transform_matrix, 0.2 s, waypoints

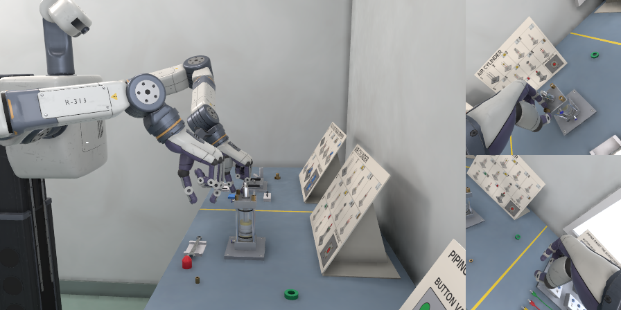R 500 -370 273, 0 0 -100, 98 17 0, 12, tips 15 28 124, 16 66 126, 7 44 74, -10 40 66, -22 39 60. L 537 22 175, 0 0 -100, -99 14 0, 4, tips 15 -33 124, 16 -59 125, 7 -44 65, -10 -41 57, -22 -41 52. Base. Camera 629 -1146 517, -9 98 -20, 100 9 -1
right matrix: -0.174 0.985 -0.005 0.500 0.985 0.174 0.002 -0.370 0.003 -0.004 -1.000 0.273; gripper: 0.012; thumb: 0.015 0.028 0.124; index: 0.016 0.066 0.126; middle: 0.007 0.044 0.074; ring: -0.010 0.040 0.066; little: -0.022 0.039 0.060
left matrix: -0.136 -0.991 0.002 0.537 -0.991 0.136 -0.003 0.022 0.003 -0.003 -1.000 0.175; gripper: 0.004; thumb: 0.015 -0.033 0.124; index: 0.016 -0.059 0.125; middle: 0.007 -0.044 0.065; ring: -0.010 -0.041 0.057; little: -0.022 -0.041 0.052
base: 0.000 0.000 0.000

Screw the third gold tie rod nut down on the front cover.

right matrix: -0.174 0.985 -0.004 0.501 0.985 0.174 0.002 -0.370 0.003 -0.004 -1.000 0.273; gripper: 0.011; index: 0.015 0.066 0.126; middle: 0.006 0.043 0.073; little: -0.021 0.039 0.060
left matrix: 0.259 -0.966 -0.001 0.538 -0.966 -0.259 -0.001 0.022 0.001 0.001 -1.000 0.176; gripper: 0.007; thumb: 0.015 -0.031 0.124; index: 0.016 -0.061 0.126; middle: 0.007 -0.044 0.066; ring: -0.010 -0.041 0.058; little: -0.022 -0.041 0.053
